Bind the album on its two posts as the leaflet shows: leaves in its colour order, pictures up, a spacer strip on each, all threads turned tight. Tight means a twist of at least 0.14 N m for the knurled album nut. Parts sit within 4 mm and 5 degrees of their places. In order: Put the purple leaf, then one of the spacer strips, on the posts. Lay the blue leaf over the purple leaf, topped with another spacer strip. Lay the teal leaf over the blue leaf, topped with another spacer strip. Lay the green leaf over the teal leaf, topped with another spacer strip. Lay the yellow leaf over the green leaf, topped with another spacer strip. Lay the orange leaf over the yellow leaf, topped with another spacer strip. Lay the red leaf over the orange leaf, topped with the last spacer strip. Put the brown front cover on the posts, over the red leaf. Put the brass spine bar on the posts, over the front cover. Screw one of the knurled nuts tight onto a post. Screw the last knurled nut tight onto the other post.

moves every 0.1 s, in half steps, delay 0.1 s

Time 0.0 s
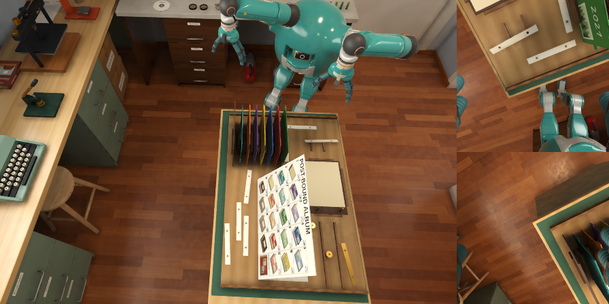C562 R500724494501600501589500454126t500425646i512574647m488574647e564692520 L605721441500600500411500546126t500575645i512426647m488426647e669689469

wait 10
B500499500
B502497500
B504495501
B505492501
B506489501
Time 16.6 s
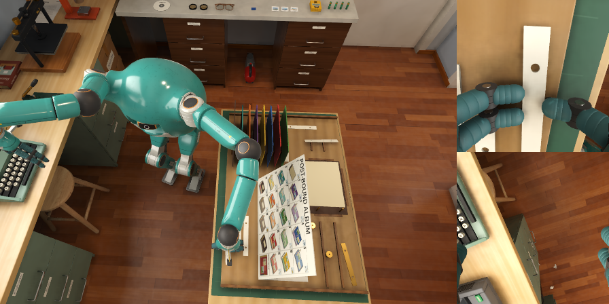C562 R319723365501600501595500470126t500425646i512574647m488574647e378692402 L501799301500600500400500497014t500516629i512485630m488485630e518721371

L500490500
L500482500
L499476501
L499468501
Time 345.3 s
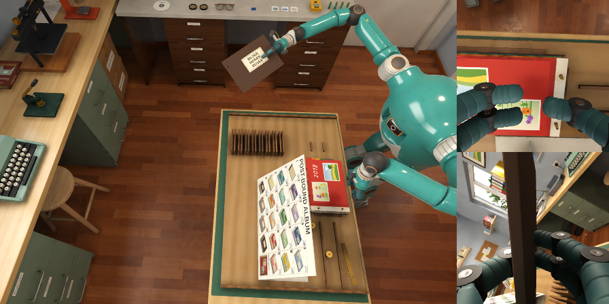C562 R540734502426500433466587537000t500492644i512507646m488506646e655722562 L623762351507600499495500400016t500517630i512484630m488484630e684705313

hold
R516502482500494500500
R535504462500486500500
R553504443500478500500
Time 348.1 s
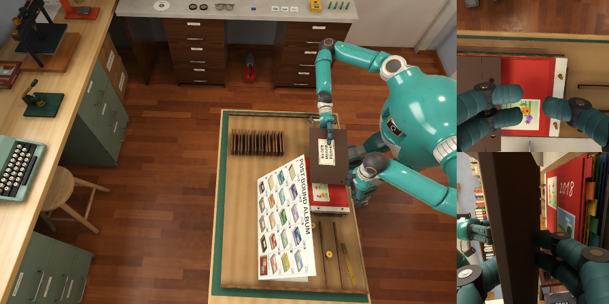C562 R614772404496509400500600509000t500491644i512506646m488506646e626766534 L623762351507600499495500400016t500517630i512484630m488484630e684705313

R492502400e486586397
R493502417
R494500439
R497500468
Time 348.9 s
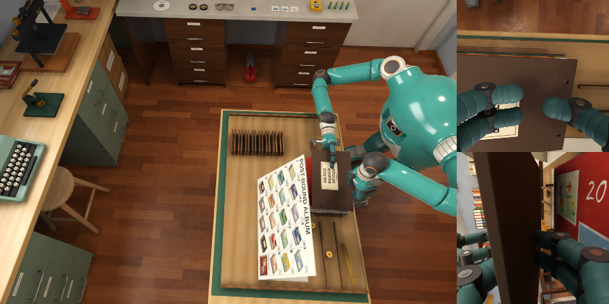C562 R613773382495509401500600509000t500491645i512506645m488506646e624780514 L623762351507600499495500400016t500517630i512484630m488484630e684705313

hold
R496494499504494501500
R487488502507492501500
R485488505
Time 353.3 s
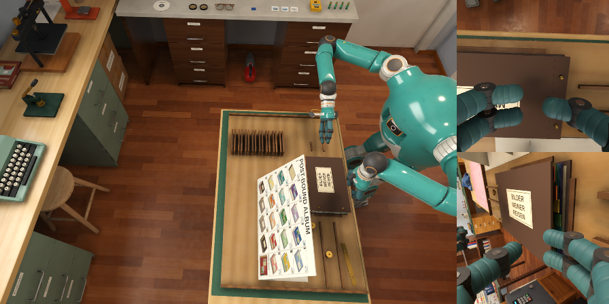C562 R613772414499550414501586550020t500481645i512518647m488518646e625747538 L623762351507600499495500400016t500517630i512484630m488484630e684705313

hold
L502508474500518500500t500504499i500496500m500496500
L505516445501536501500t500513501i500488500m500487500
L508526415503552503500t500518503i500480507m500480507
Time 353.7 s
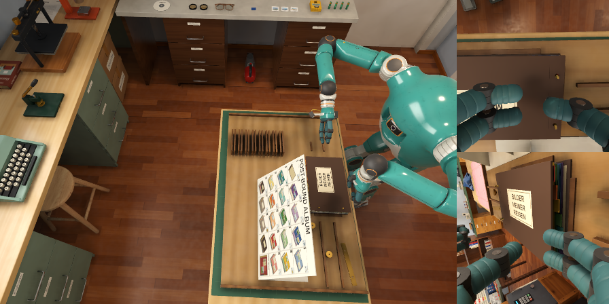C562 R613773414500550413501587550020t500481645i512518647m488518646e625747538 L624764345506600499482500402024t500521630i512480630m488480630e686707311

L509530399503566503500t500519511i500475516m500475516
L510532389502574504500t500525515i500473515m500473515
L509534385502576504500t500521512
L509534385502576504500i500490502m500490502
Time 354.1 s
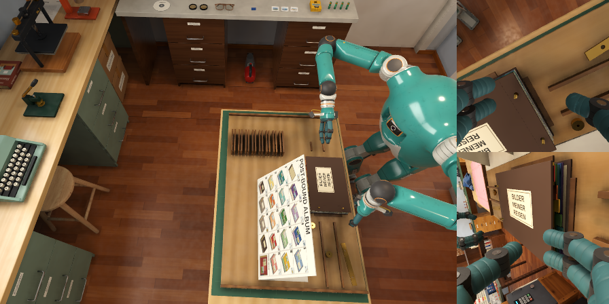C562 R613773414500550413501587550020t500481645i512518647m488518646e625747538 L626771322504600499436501423082t500549644i512450646m488450646e696713305

L510534386502576504500e534514487
L510534386502576504500i500498500m500498500
L509532391502572504500t500501499
R500498500 L508532406500560503500
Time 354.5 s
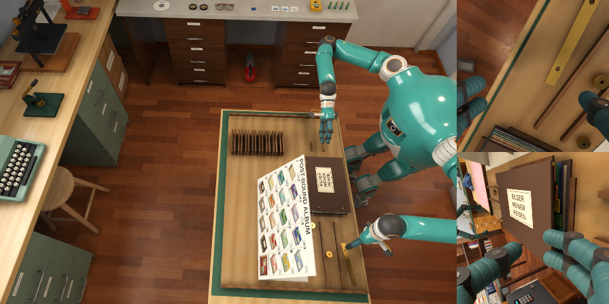C562 R613772414499550413501587550020t500481645i512518647m488518646e625747538 L628778298501600500405501468091t500554646i512446646m488446646e702717303

L506532429499548501500
L504538460499530501500
L501542484
L500528497
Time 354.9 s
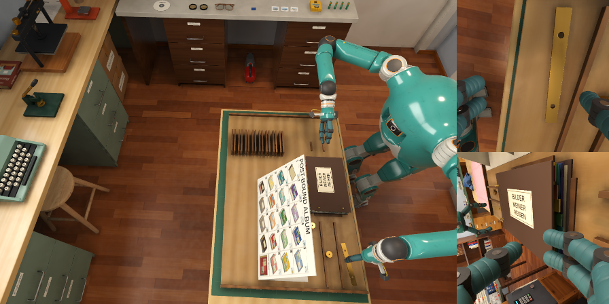C562 R613772414500550414501586550020t500481645i512518647m488518646e625747538 L629786287500600500400500490092t500555645i512446647m488446647e702719302

L500510500500502500500
hold
L500500500500500500500
L500502500
L504514501500496500500
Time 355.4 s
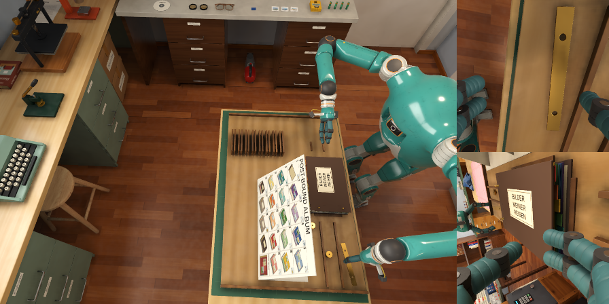C562 R613772414500550414501586550020t500481645i512518647m488518646e625747538 L629787287500600500400500491092t500555645i512446647m488446647e701720302

L509524503500494500500
L507526501
L503522500
L501522501
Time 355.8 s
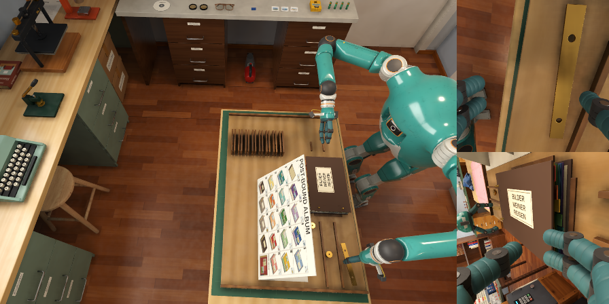C562 R613772414500550414501586550020t500481645i512518647m488518646e625747538 L630792288500600500401500489092t500555645i512446647m488446647e702721301

L504518501
L510510501
L517504502
L520500502
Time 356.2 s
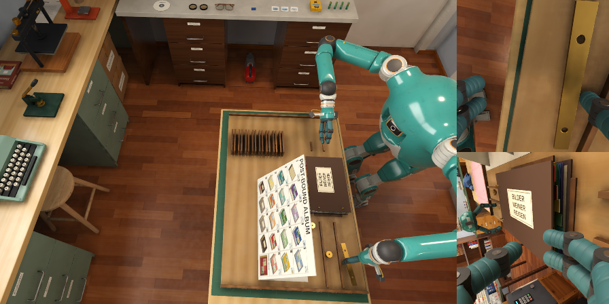C562 R613772414500550414501586550020t500481645i512518647m488518646e625747538 L632795288500600500401500489093t500555645i512446647m488446647e704721301

L521500503
L523500502
L520498502
L511490500t500499500
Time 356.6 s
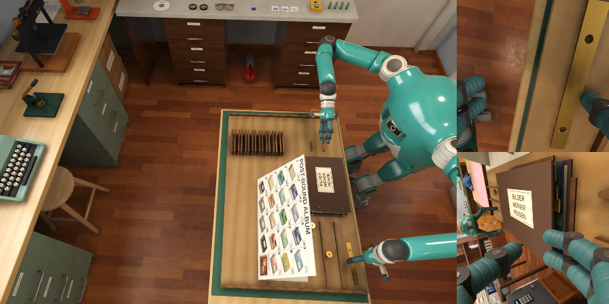C562 R613772414500550413501587550020t500481645i512518647m488518646e625747538 L636795288500600500401500489093t500556645i512446647m488446647e709721300

L500480500t500498500i500504500m500504500
L493482499500504500500i500512497m500512497
L489490498500508500500t500499500i500512497m500512497
L484496496500510500500t500501500i500513491m500513491
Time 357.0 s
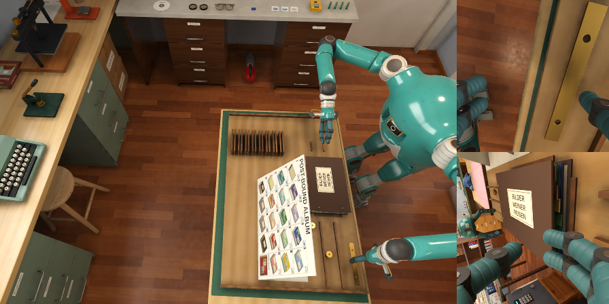C562 R613772414500550413501587550020t500481645i512518647m488518646e625747538 L636792288500600500400500490084t500554645i512453645m488453645e708721300

L484498496500510500500t500501500i500514486m500514486
L486500495500512500500i500512488m500512488
L486500495500512500500i500511492m500511492
L484500496500510500500i500510497m500510497e483496503
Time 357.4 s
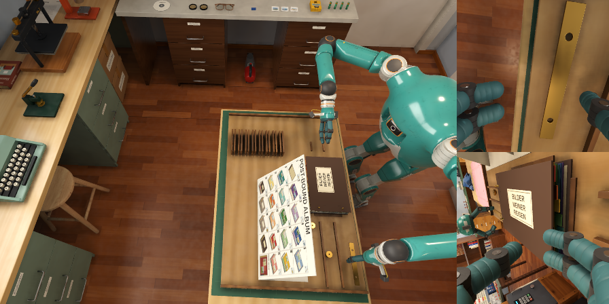C562 R613772414500550414501586550020t500481645i512518647m488518646e625747538 L633792287500600500400500499069t500555645i512469632m488469632e705721301

L486500498500510500500i500506499m500506499e483496503
L486500495500512500500i500505500m500505500e485494505
L486500495500512500500t500497500i500499500m500499500e486500503
L486498495499510501500t500493501i500501500m500501500
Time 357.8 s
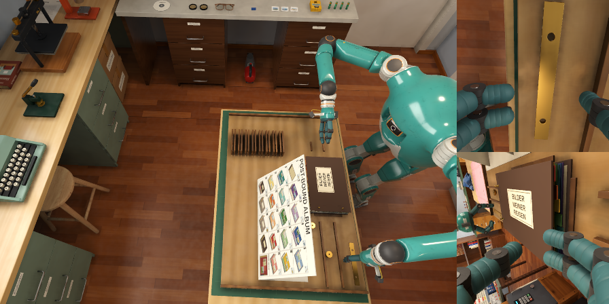C562 R613772414500550414501586550020t500481645i512518647m488518646e625747538 L630792286500600500400500507061t500555645i512477630m488477630e701720302

L487502496500510500500t500495500i500503500m500503500
L491500497t500496500i500503500
L497500500500502500500t500499500
R500500500 Lt500502500
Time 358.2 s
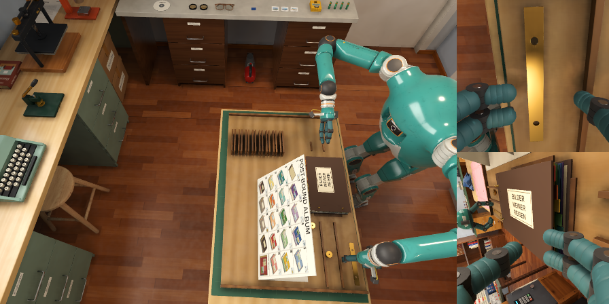C562 R613772414500550414501586550020t500481645i512518647m488518646e625747538 L628792286500600500401500513052t500549645i512479630m488479630e699720302

Lt500503500
Lt500507500
Lt500510501i500501500m500501500
Lt500506501i500502499m500502499
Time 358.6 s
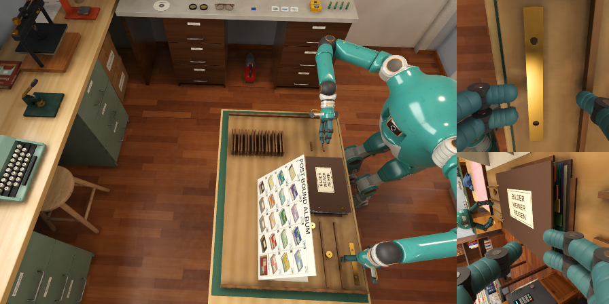C562 R613772414500550414501586550020t500481645i512518647m488518646e625747538 L628792286500600500401500513058t500555646i512479630m488480630e699720302

hold
Li500502499
hold
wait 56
L500500497500492500500
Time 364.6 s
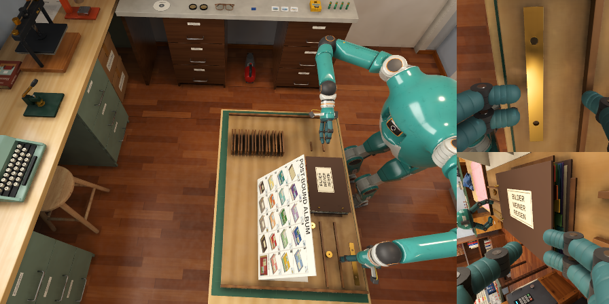C562 R613772414500550414501586550020t500481645i512518647m488518646e625747538 L628792286500600500401500513059t500558646i512482629m488481629e699720302

L500500494499484499500t500509499i500500501m500501501
L500500497499486499500t500501499
Lt500500499
hold
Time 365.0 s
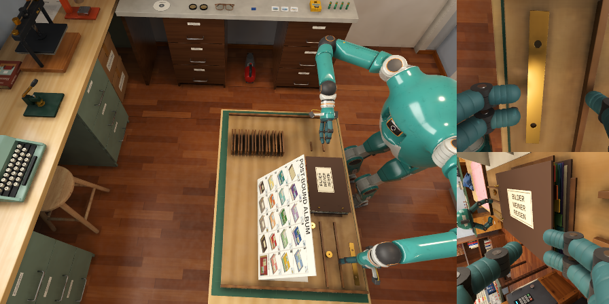C562 R613772414500550414501586550020t500481645i512518647m488518646e625747538 L628792285500600500400500504063t500561646i512481630m488482630e699720302

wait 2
Lt500509501i500501500m500501500
Lt500506502i500502499m500502499
Lt500503499i500501500m500499500
Lt500495499m500499500
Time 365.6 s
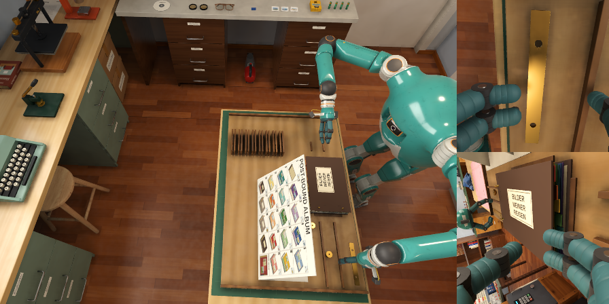C562 R613772414500550414501586550020t500481645i512518647m488518646e625747538 L628792285500600499400500504065t500565647i512483630m488483630e699720302

Li500499501
Lt500496500
Lt500498500
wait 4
Lt500509501i500501499m500501500
Lt500505502i500503499m500502500
hold
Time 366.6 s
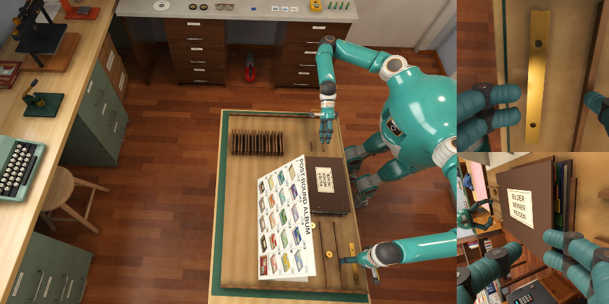C562 R613772414500550414501586550020t500481645i512518647m488518646e625747538 L628792285500600499400500504064t500564646i512482630m488482630e699720302

Lm500502499
hold
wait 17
Li500499501m500498502
Lt500497499i500488509m500490507
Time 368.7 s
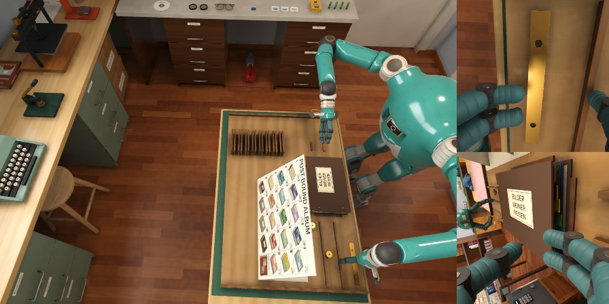C562 R613772414500550414501586550020t500481645i512518647m488518646e625747538 L628792285500600499400500504063t500564648i512485630m488484630e699720302

Li500473515m500470516
Lt500495498i500463514m500464515
Lt500496499i500471508m500473509
Lt500496499i500483503m500484503
